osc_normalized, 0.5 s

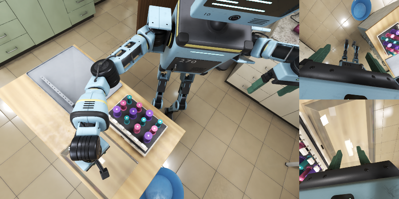R 618 -466 1007, 0 0 -100, 79 -62 0, 46. L 412 129 1285, 0 0 -100, 0 -100 0, 110. Base. Camera 695 -343 1692, -46 11 -88, -1 99 13

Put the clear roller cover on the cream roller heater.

[0.009, 0.002, -0.181, -0.008, -0.008, 0.001, 0.46, 0.000, 0.000, 0.000, 0.000, 0.000, 0.000, -1.00, 0.000, 0.000, 0.000]
